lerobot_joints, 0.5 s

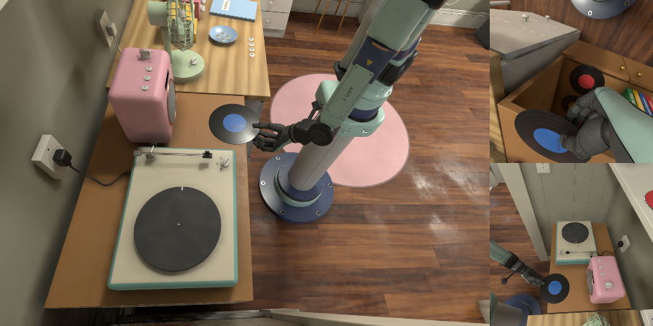R joints 45 38 0 132 -98 43 -21, 133 -374 4, -38 -91 -14, -4 17 -98, 17, tips 15 31 125, 21 63 125, 4 63 125, -12 63 122, -28 65 109. Camera 648 -505 671, -49 11 -86, 3 99 11
{"j1.pos": 44.9, "j2.pos": 38.3, "j3.pos": -0.1, "j4.pos": 132.4, "j5.pos": -98.0, "j6.pos": 43.0, "j7.pos": -21.2, "grip.pos": 18, "thumb_x.pos": 15.2, "thumb_y.pos": 30.8, "thumb_z.pos": 124.6, "index_x.pos": 21.0, "index_y.pos": 62.8, "index_z.pos": 125.4, "middle_x.pos": 4.3, "middle_y.pos": 62.8, "middle_z.pos": 125.2, "ring_x.pos": -12.4, "ring_y.pos": 63.3, "ring_z.pos": 121.8, "little_x.pos": -27.7, "little_y.pos": 65.5, "little_z.pos": 109.2}

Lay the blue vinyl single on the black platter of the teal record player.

{"j1.pos": 44.8, "j2.pos": 39.7, "j3.pos": -1.1, "j4.pos": 131.6, "j5.pos": -99.7, "j6.pos": 44.4, "j7.pos": -20.0, "grip.pos": 8, "thumb_x.pos": 14.7, "thumb_y.pos": 36.3, "thumb_z.pos": 124.3, "index_x.pos": 21.0, "index_y.pos": 58.4, "index_z.pos": 125.7, "middle_x.pos": 4.3, "middle_y.pos": 58.3, "middle_z.pos": 125.8, "ring_x.pos": -12.4, "ring_y.pos": 57.4, "ring_z.pos": 121.8, "little_x.pos": -27.7, "little_y.pos": 59.1, "little_z.pos": 109.2}
